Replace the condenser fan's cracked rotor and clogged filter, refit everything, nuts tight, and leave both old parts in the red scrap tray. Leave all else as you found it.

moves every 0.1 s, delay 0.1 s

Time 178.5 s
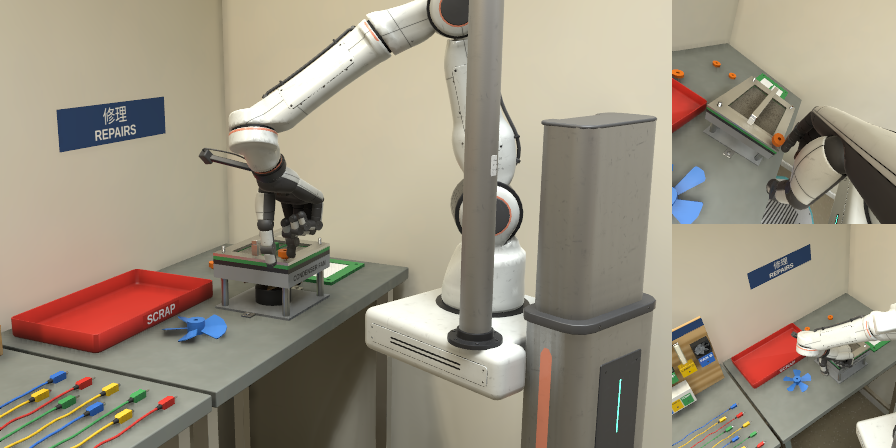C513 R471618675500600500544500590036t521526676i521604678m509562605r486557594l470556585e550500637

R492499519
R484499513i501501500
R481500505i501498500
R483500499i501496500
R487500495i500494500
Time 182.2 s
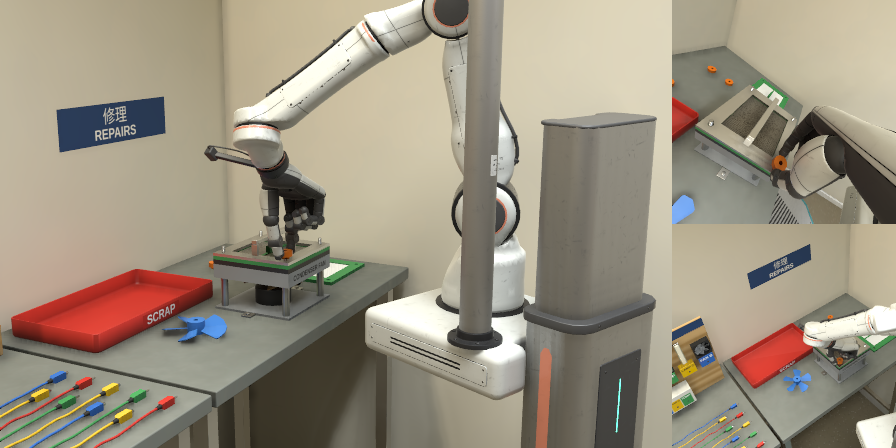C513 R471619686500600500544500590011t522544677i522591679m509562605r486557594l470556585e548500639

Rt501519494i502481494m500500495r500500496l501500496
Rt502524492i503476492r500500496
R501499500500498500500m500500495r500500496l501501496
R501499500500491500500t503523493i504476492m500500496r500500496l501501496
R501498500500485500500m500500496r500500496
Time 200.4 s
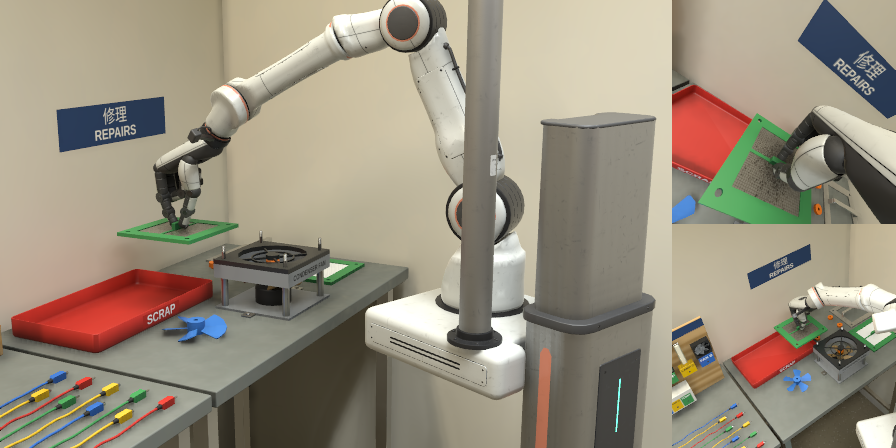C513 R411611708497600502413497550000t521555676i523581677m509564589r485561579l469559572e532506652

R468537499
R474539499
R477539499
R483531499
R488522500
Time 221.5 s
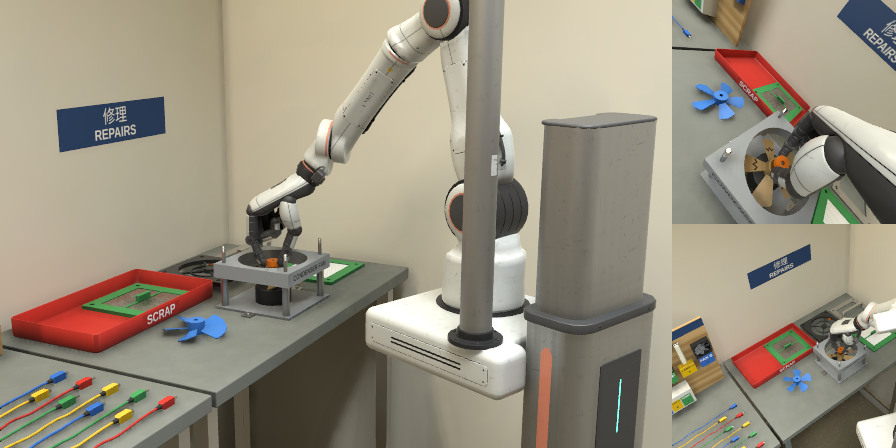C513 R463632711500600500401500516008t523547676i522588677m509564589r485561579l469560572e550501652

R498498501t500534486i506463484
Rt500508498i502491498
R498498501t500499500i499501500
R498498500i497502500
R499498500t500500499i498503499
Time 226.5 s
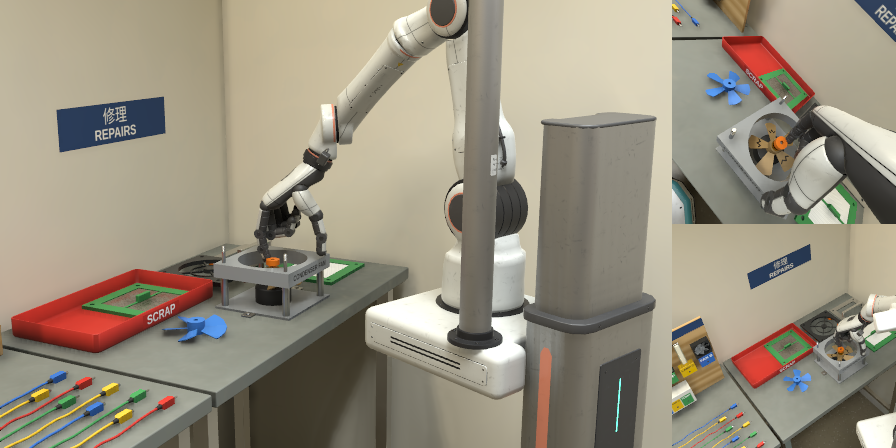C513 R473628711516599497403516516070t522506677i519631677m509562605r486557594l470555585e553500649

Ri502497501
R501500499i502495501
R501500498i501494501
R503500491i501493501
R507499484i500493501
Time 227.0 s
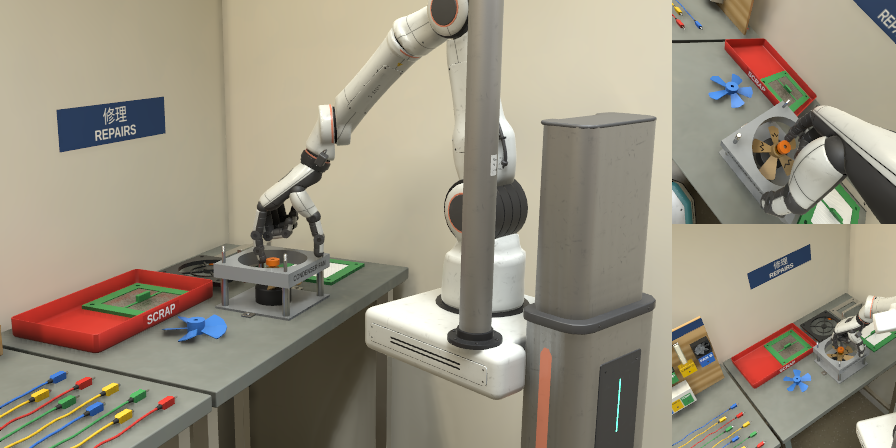C513 R472628709515599497402516516070t522505676i522632678m509562605r486557594l470555585e554500648

R513499484i500492501
R518499488i500490501
R521500497i499489500
R520500507
R514499515i499500500
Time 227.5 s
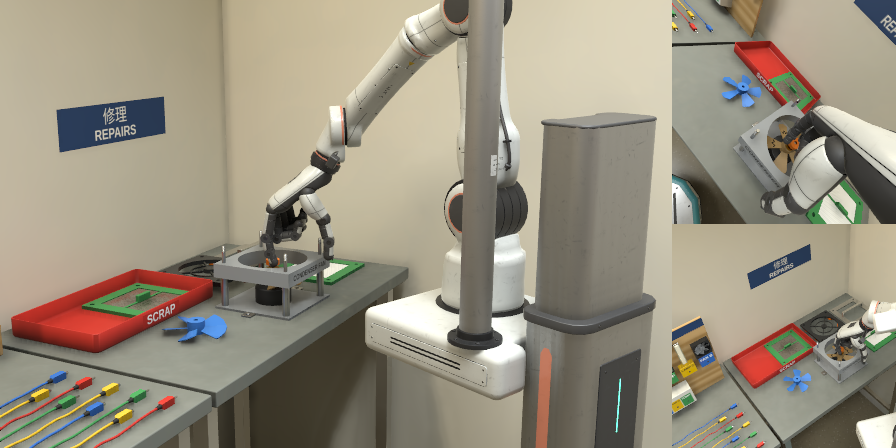C513 R480628705515599498402515515066t522505676i522622678m509562605r486557594l470555585e559499643

R507499519i499505500
R497500519
R489500516i500503500
R483499508i500505499
R480498499
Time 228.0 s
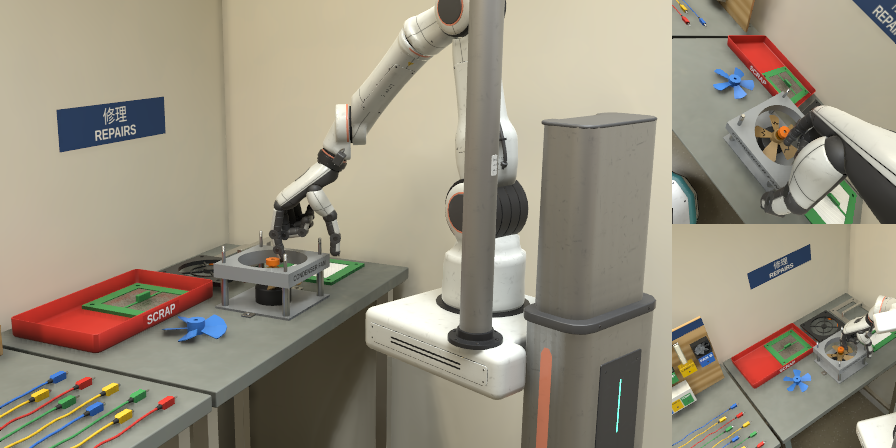C513 R479628714516599497403516516065t522505676i521622678m509562605r486557594l470555585e555500649

R482499490i501508499
R487499483i502508500
R496500478i503504500
R504500478i503499501
R512500483i503496501
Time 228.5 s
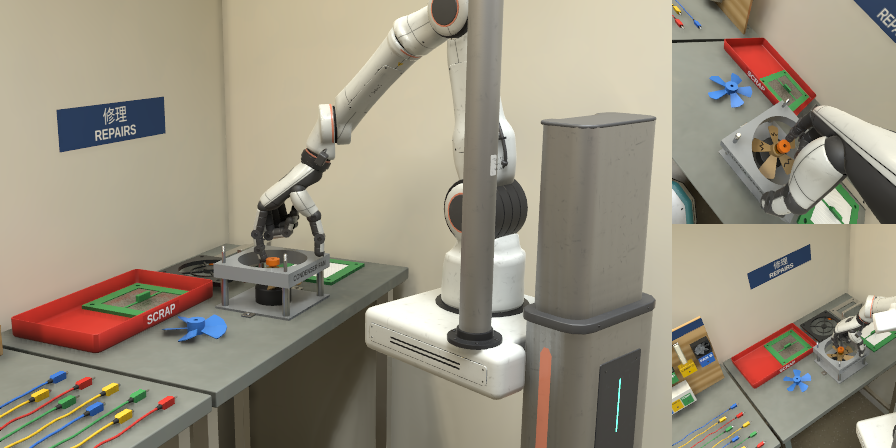C513 R473628709516599497403516516071t522505676i520634677m509562605r486557594l470555585e554500648

R517499488i502493501
R521499497i500492501
R520499507i499492501
R514499515i498495501
R507500520i497497500
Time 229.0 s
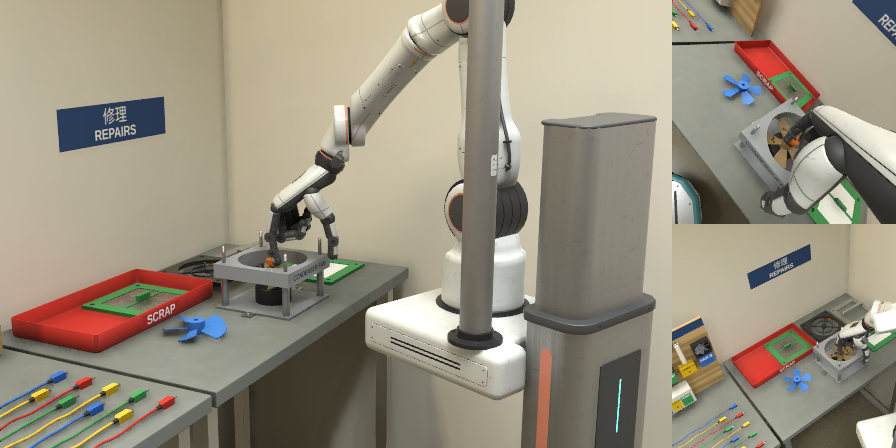C513 R481628706515599497402515515067t522505676i524625679m509562605r486557594l470555585e559499643

R497500520i497500500
R489500516i499502499
R483499508i499506499
R481499500i500508499
R483499490i501510499
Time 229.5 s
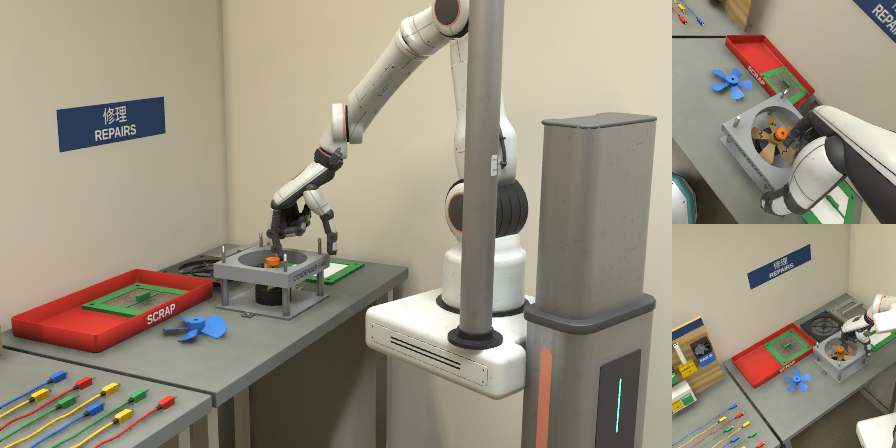C513 R478628714516599497402516515064t522505676i521620678m509562605r486557594l470555585e555500649

R487499483i502510499
R495500478i503505500
R504500478i503499501
R512499483i502496501
R517499489i501494501
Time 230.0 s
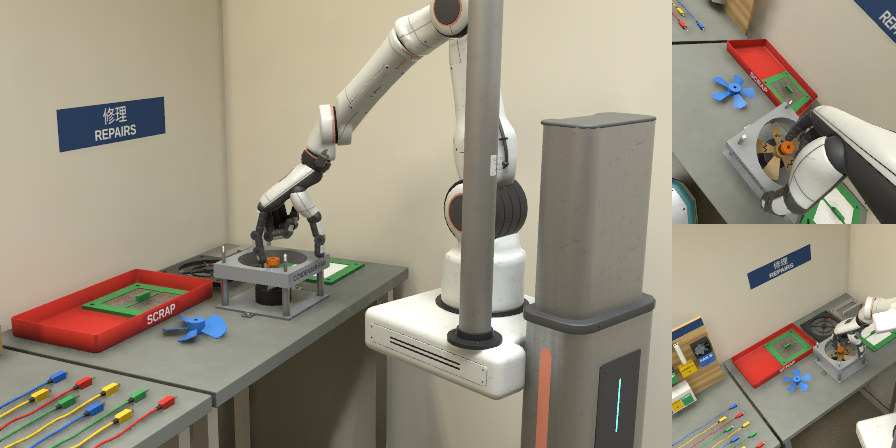C513 R474628706516599497403516516072t522505676i522635677m509562605r486557594l470555585e557499645

R521500497i500492501
R521500506i499491501
R515499515i498492501
R507499521i497495500
R497500521i497499500
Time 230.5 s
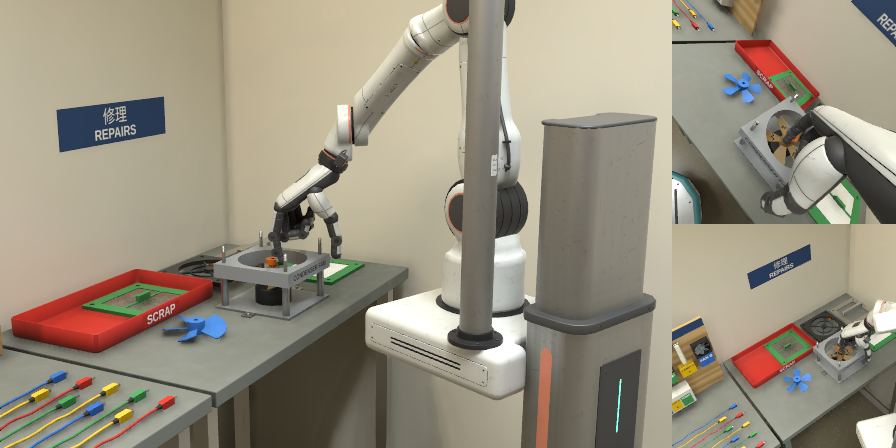C513 R482628707515599497402515515067t522505676i524625678m509562605r486557594l470555585e559499643

R489500516i499502500
R483499508
R481499499i500506499
R483499490i501508499
R488499483i502508499
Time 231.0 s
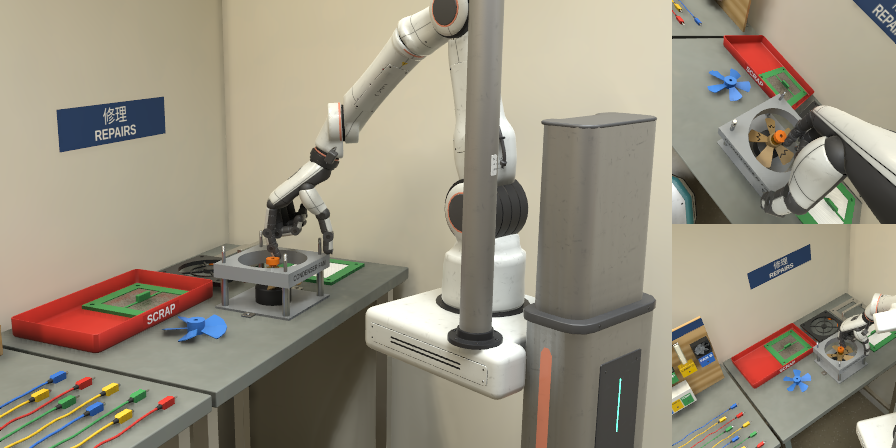C513 R475628714516599497403516516066t522505676i519624678m509562605r486557594l470555585e554500650

R496499478i504503500
R504500478
R512500482i503495501
R518500488i501493501
R521500497i500492501
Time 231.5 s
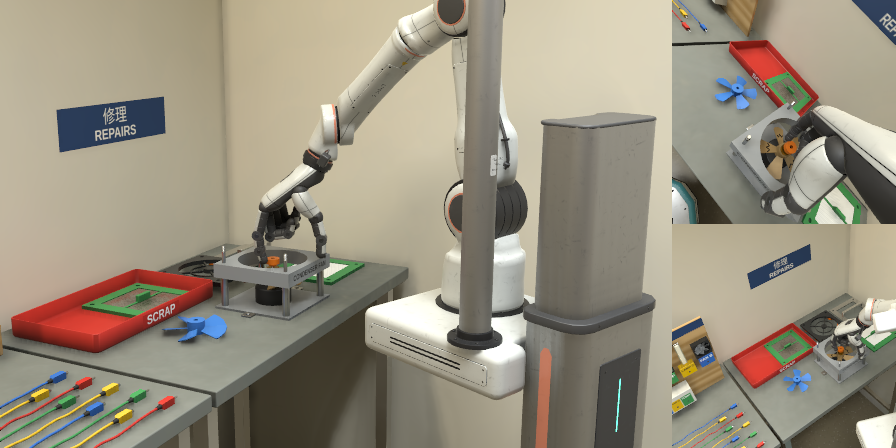C513 R475627704515599498402516516071t522505676i523634677m509562605r486557594l470555585e558499644

R521500506i499491501
R515499516
R508499521i497496500
R497500520i498500500
R489500515i499502500
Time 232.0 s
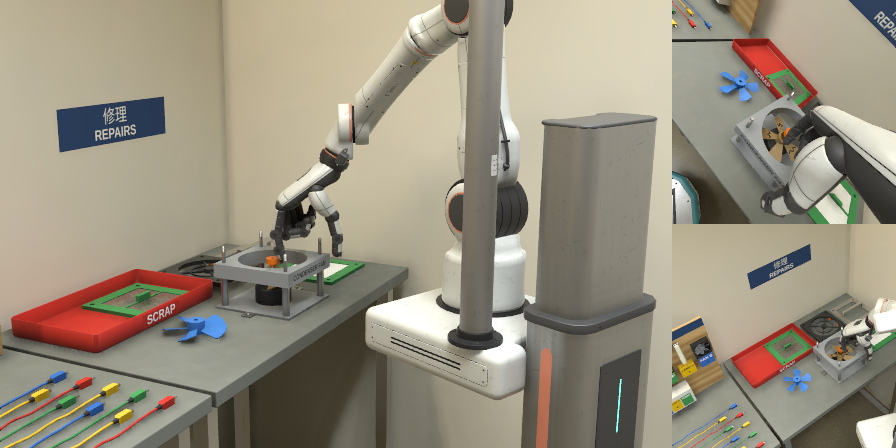C513 R482627711515599497402515515066t522505676i522623678m509562605r486557594l470555585e557499646

R483499508i499506500
R481499499i500507499
R483499490i501509499
R488499483i502509499
R497500479
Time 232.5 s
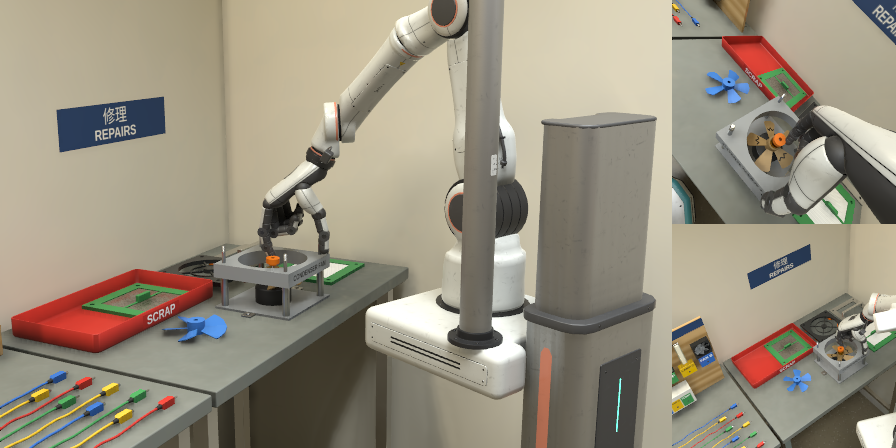C513 R473627712516599497403516516070t522506677i520631677m509562605r486557594l470555585e554500649

R503500479i502498501
R507499484i501496501
R507500491i500495501
R496500498i500495501
R485499504
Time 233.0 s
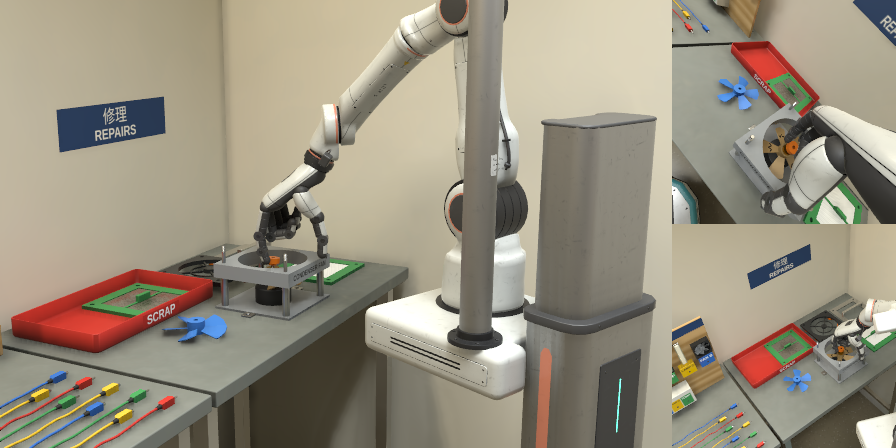C513 R475627704515599498402516515069t522505676i522630678m509562605r486557594l470555585e557499645

R486499512i499498500
R494500518
R500500513
Ri500501500
R501498500
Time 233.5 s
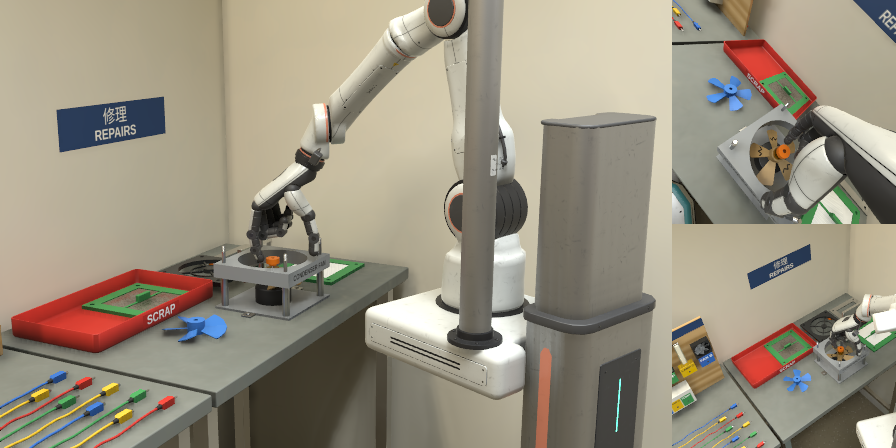C513 R470628710516599497403516515068t522505676i521626678m509562605r486557594l470555585e552501650

hold
hold
hold
R499497500t500506500i500496500
R496494500
R493493500
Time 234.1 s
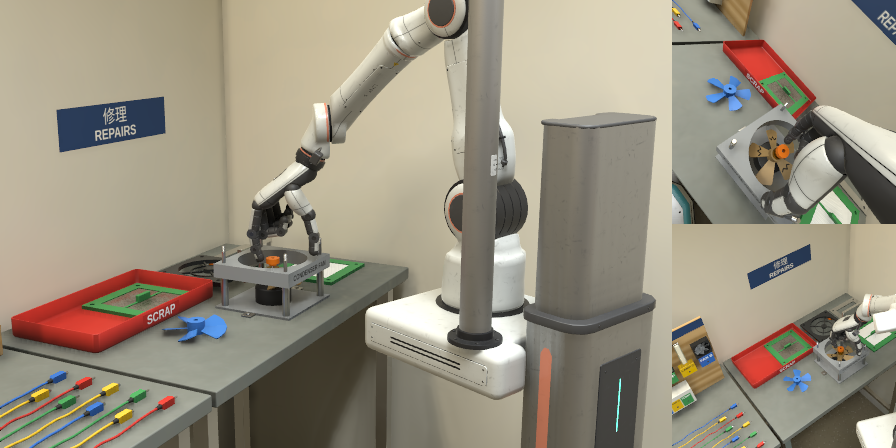C513 R469627710516599497402516516064t522508676i521625678m509562605r486557594l470555585e552500650

R491495501t500505500i500496500
R489499502501500503500t500505500
R488501502501500506500i500496500
R494506500501500508500t500505500i500496500
R500509500502500510500t499504500i500496500
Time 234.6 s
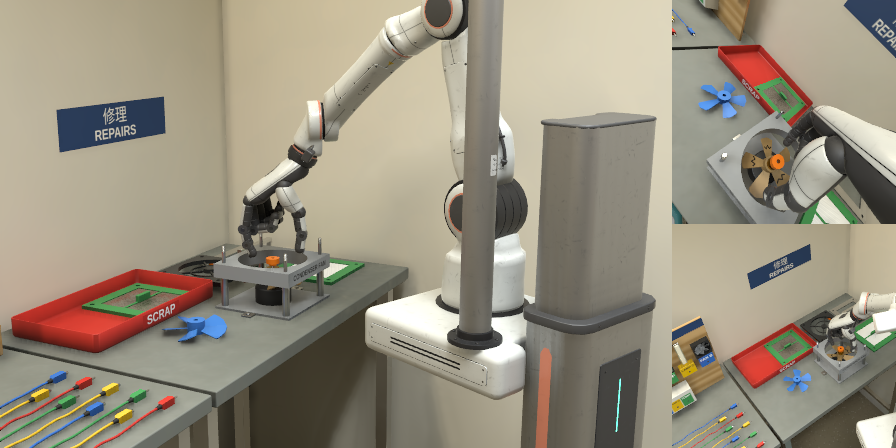C513 R463626711510599498402511515054t522515676i522620678m509562605r486557594l470555585e551501651

R503510500502500508500t499504500i500496500
R503507501501500505500t500504500i500496500
R502505500500500503500t500504500i500495500
Rt500504500i500495500
R501500500t500504500i500495500
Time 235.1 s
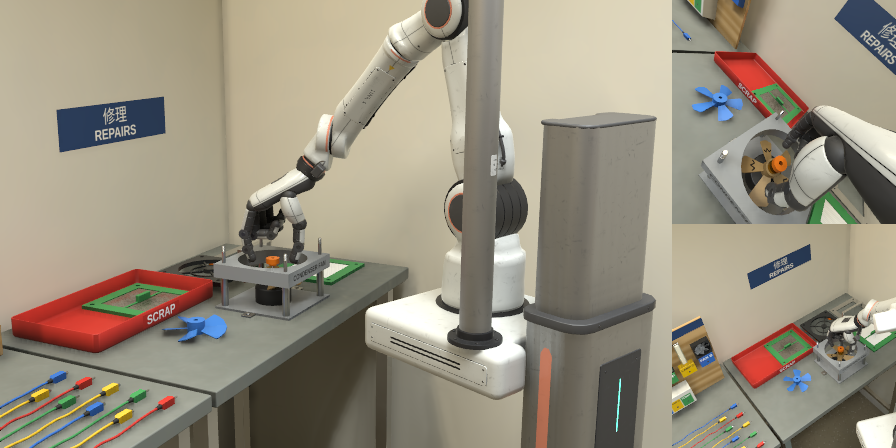C513 R463630711500600500401500515045t522521676i522613678m509562605r486557594l470555585e551501652

R501500500i500495500
Rt500504500i500494500
Rt500504500i500494500
Rt500504500i500494500
Rt500504500i500494500
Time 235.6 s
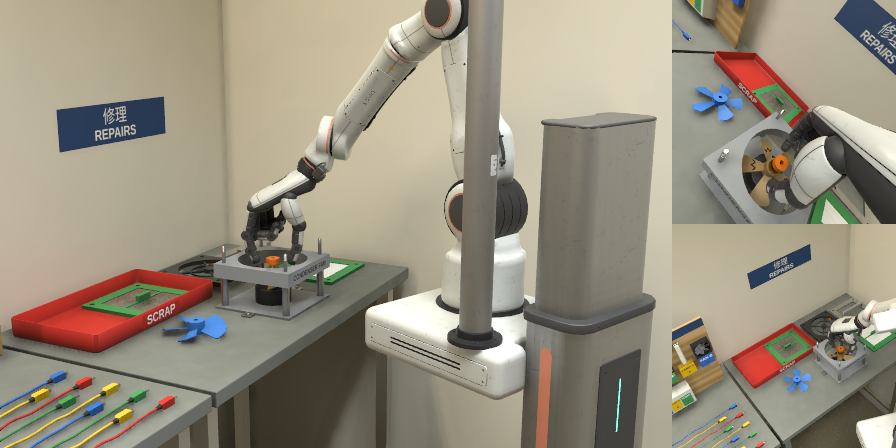C513 R463630711500600500401500515035t521527676i522605678m509562605r486557594l470555585e551501652

Rt500504500i500494500
Rt500504500i500494499
Rt500504500i499494499
Rt500504500i499494500
Rt500504500i499496500
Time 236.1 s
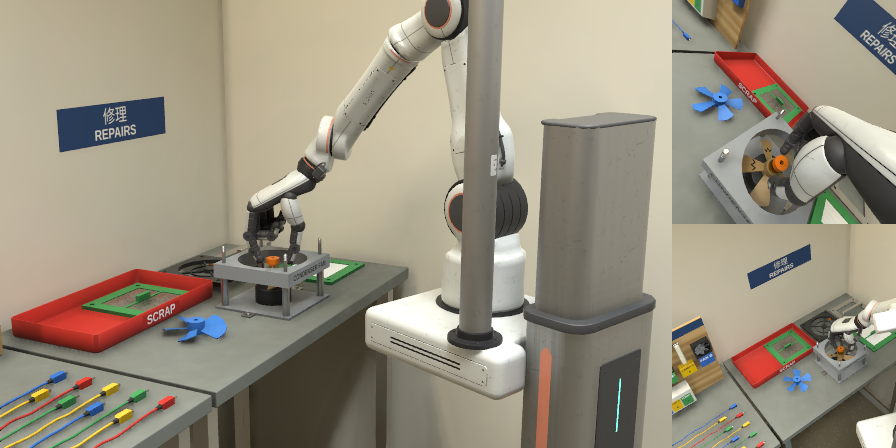C513 R463630711500600500401500515025t521533677i522596678m509562605r486557594l470555585e551501652

Rt500504500i500496500
Rt500504500i501494500
Rt500504500i500495500
Rt500504500i500499500
Rt500505500
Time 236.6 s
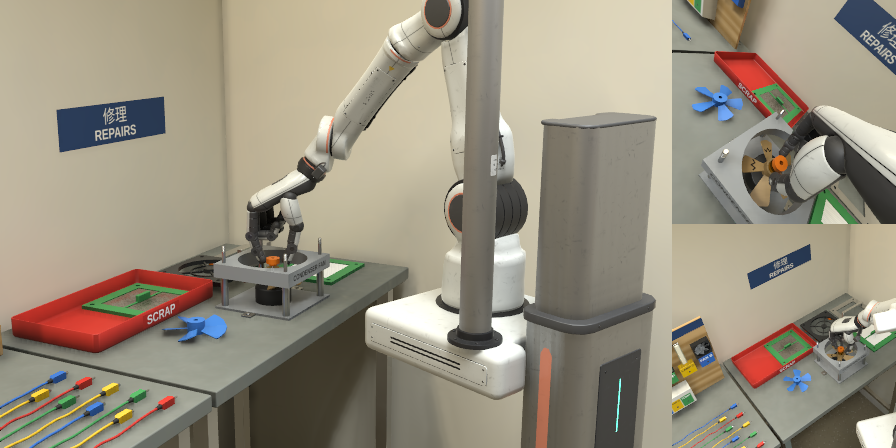C513 R463630711500600500401500515017t522539677i522591679m509562605r486557594l470555585e551501652

Rt500505500i500501499
Rt500504500
Rt499504500
Rt499501500i499501500
Rt501508498i501492498m500500498r500500498l500501499
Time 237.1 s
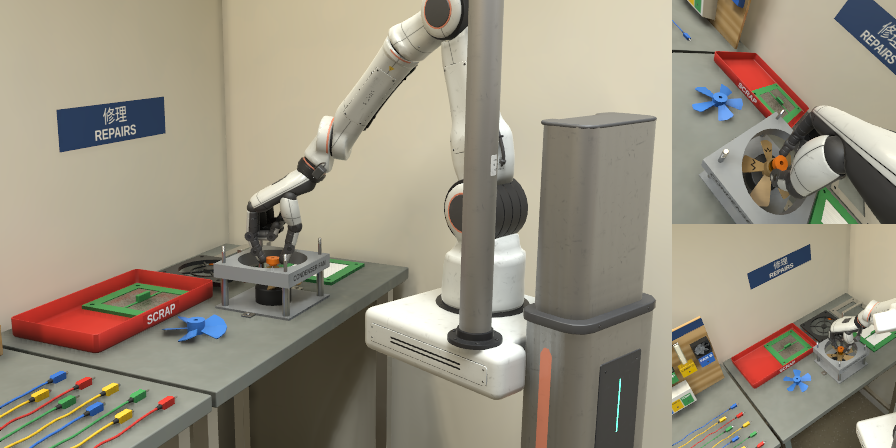C513 R463630711500600500401500515012t522544677i522592678m509562606r486557594l470555585e551501652

Rt502516495i502483495m500499495r500500496l501500496
Rt503523492i504476492r500500496l501501496
R501499500500499500500i503478493m500500495r500500496l501501496
R501498500500493500500t502522493i503478493m500500495r500500496l501501496
R501498500500486500500r500500496
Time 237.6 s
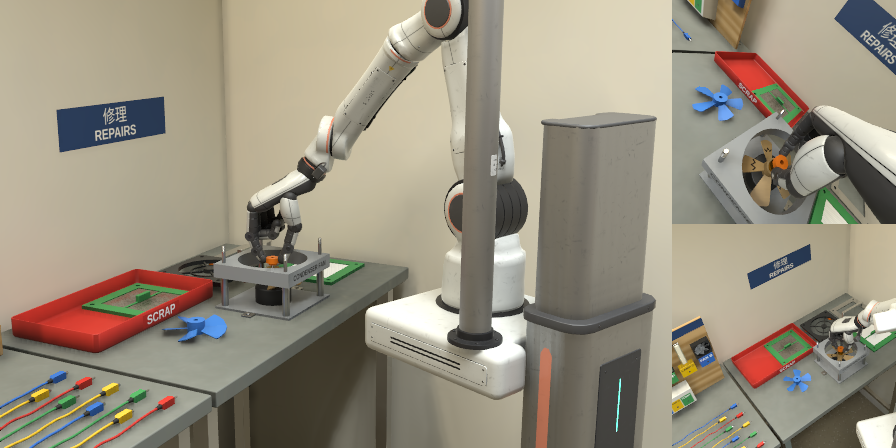C513 R463630711500600500401500513008t521547676i522590677m509562600r486557589l470556580e551501652

R501497500500482500500m500500496r500501496l500501497
R501496499500481500500t503522493m500500496r500501496l500501497
R501494499500483500500
R501492499499485500500m500500496r500501496l500501497
R501483500499494500500
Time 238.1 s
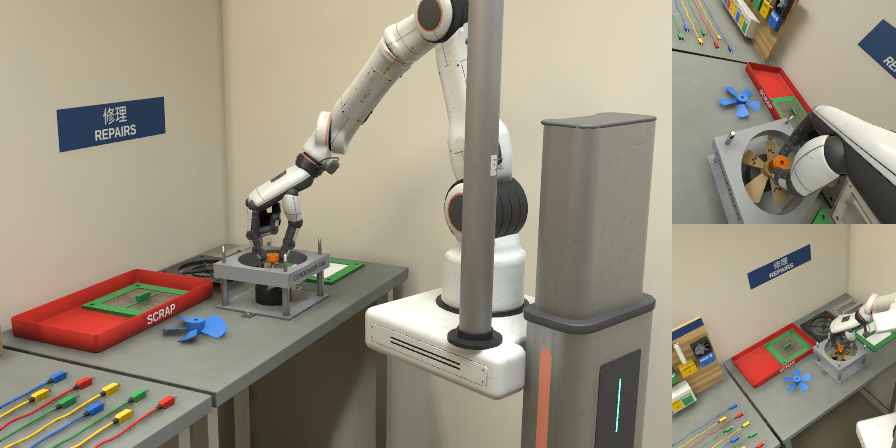C513 R463629711500600501401500484008t521547676i522590677m509562594r486558584l470558575e548502657

R503475501499503500500m500501497r499501497l500501498
R510471504500508500500t504522493m500502498r499502498
R518473509500509500500
R530480516499511500500
R539488522499512500500
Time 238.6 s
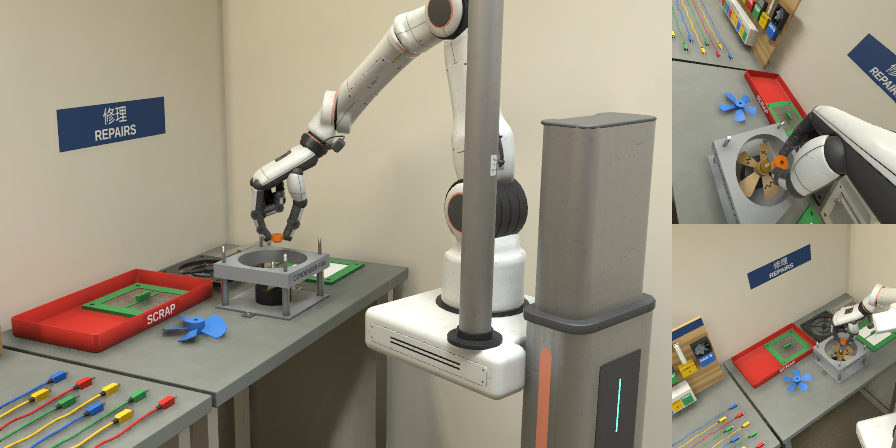C513 R468616714499600500401499489009t521547676i522590677m509564590r486560580l469559573e556500649

R544494525500513499500
R543499524500513499500m500500499r500502499
R537508520500511499500
R528518516500510499500
R521532512500510499500
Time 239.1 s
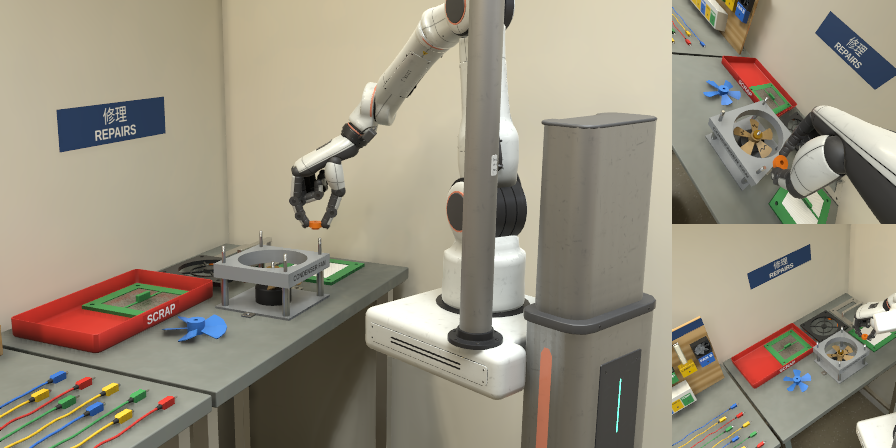C513 R489616726499600499401499512009t521547676i522590677m509564589r486561579l469559573e560499647

R516543509501511499500
R513549507501513499500
R511550506501513499500
R509546504501512499500
R506540503501510499500
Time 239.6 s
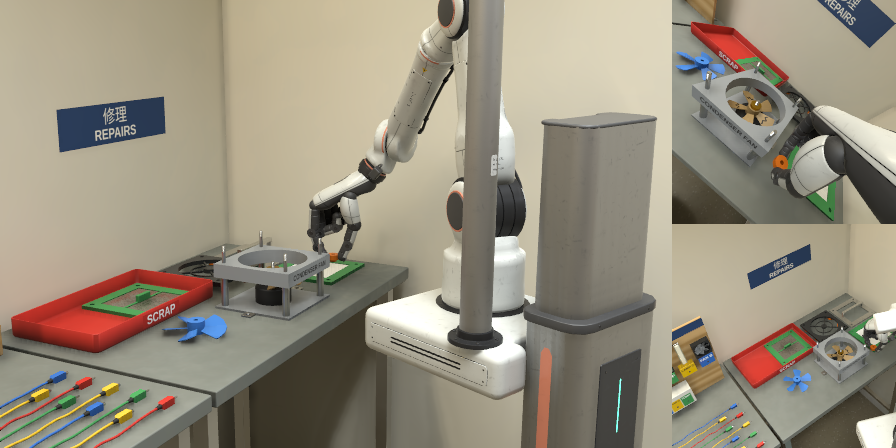C513 R496639731499600499406500533009t521547676i522590677m509564589r486561579l469559573e556502659

R504529501502507500500
R502519499502505500500
R501511498501504500500
R500508499
hold
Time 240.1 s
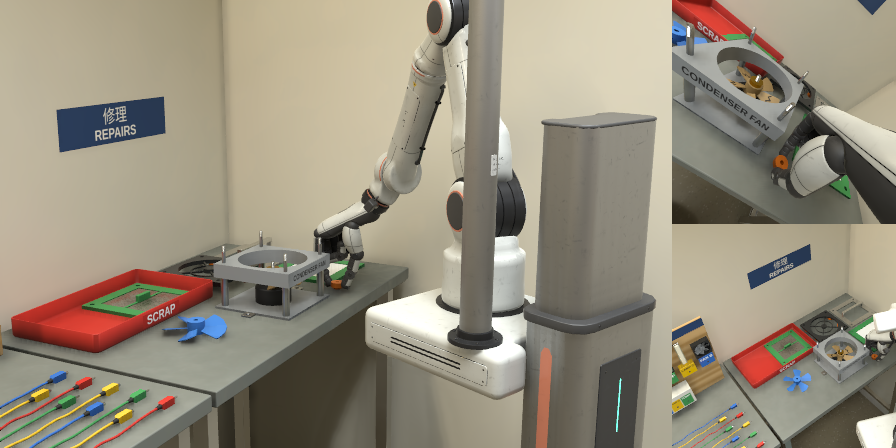C513 R498651731499600499410500544009t521547676i522590677m509564589r486561579l469559573e553504665

hold
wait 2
R500501500
R500502500
hold
hold
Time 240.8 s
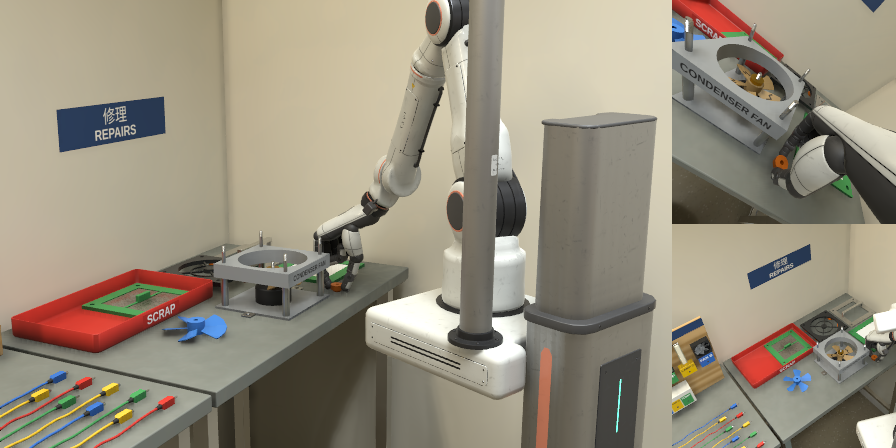C513 R498652731500600500410500544009t522546676i522590677m509564589r486561579l469559573e553504665

R500501500t501511497i502489497
R500500500t500499500i500499500
Ri500501500
R501500499t500498500i500501500
Rt500498500i500502500
R501499500t500497500i500502500
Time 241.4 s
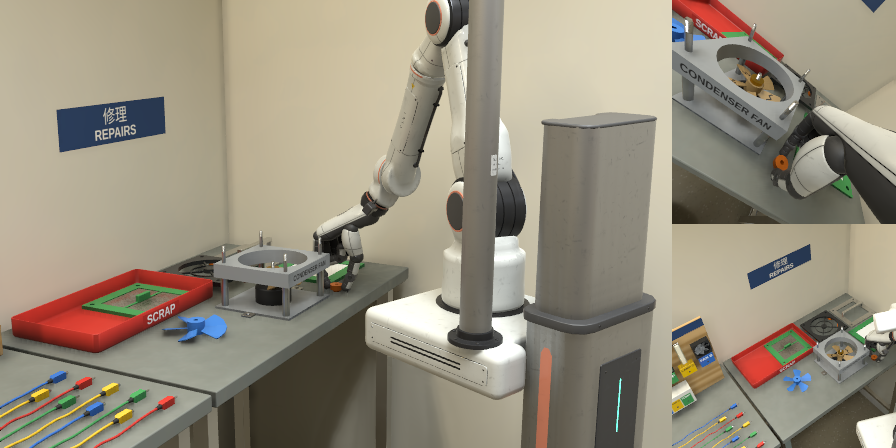C513 R497652731500600500410500544013t521544676i522592678m509564589r486561579l469559573e553504665

R501498500t500488500i500509500m500498506r500498505l500499502
R501497500t500487500m500497510l501497508
R500492499t500492500i500505500m500497511r500497510l500499506
R500486499m499500509r500499506l500499503
R501484499m499501507r500500505l501500502
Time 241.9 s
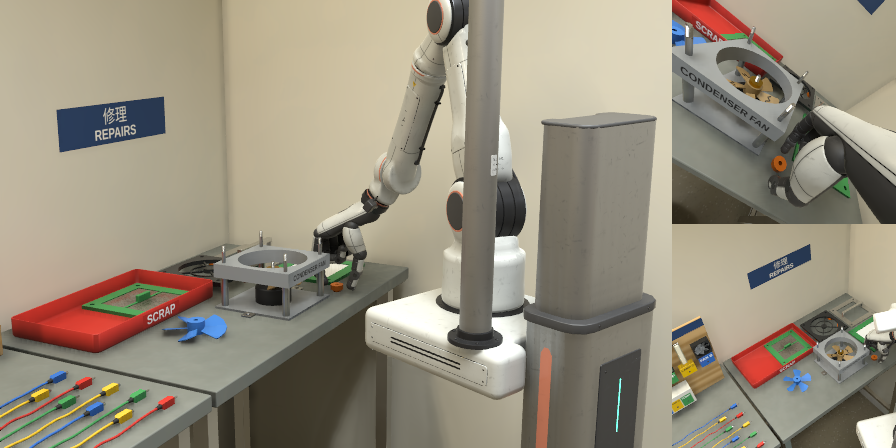C513 R497649731500600500410500544027t521532676i522601678m509561601r486558589l469557579e554503662

R501486500m500500503r500500503l501500502
R501492500m500501503r500500503l501500502
R500497500r500500503l500500502
Rr500499502l500500502
Rl500500502
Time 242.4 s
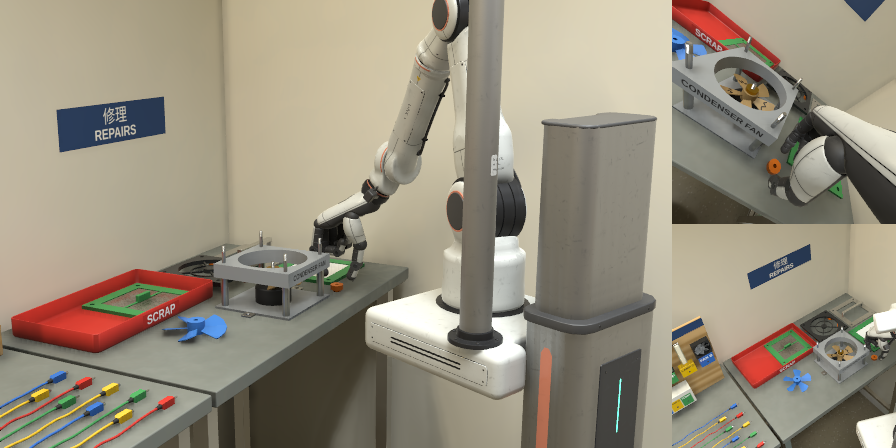C513 R498645731500600500410500544027t521533676i522601678m509562605r486558593l469557582e555502659

Rr500499501
Rl501499501
Rt500499501i500502501m500500501
Rt500489502i501513503m499501514
Rt500472503i503525503m498518547
Rt500460500i507539499m499560567l500500501
Rt500463497i510533497m499580555
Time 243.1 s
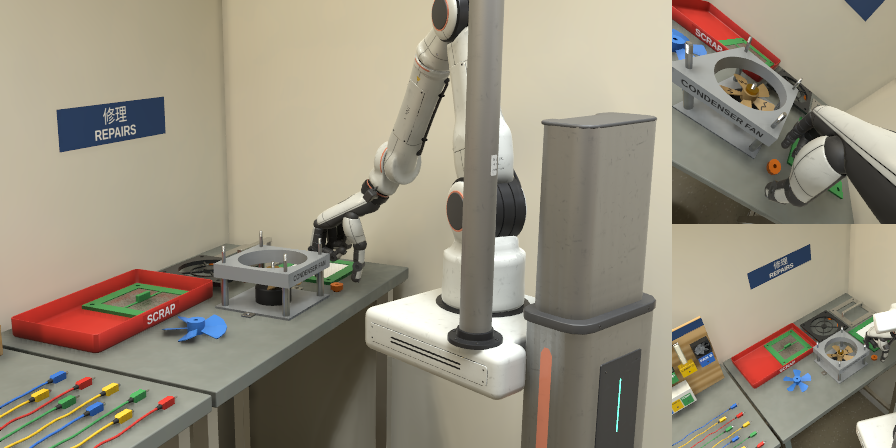C513 R498645731500600500410500544076t521506679i525627681m507580654r486557594l470556584e555502659

Ri509521497m502560524
Ri505508498m502534503
Rm502513499
hold
R500495499500501500500t500505502i500494501m500491500
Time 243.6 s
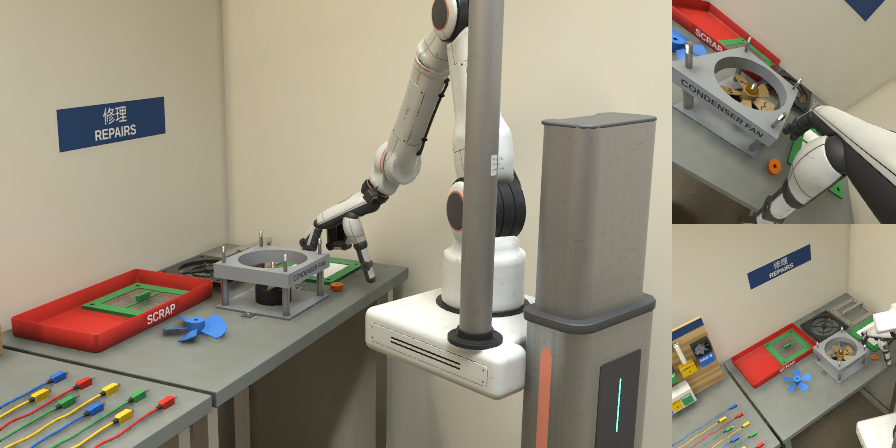C513 R498645731500600500410500544136t521484675i534649677m509648678r486557594l470556585e555502659

R499489499t500511502i500488501m500488500
R499485498t500511501i500488500m500488500
R499483498t500511501m500490500
R498484498500501500500t501507500i500494499m500488500
R498484499i500489500m500488500
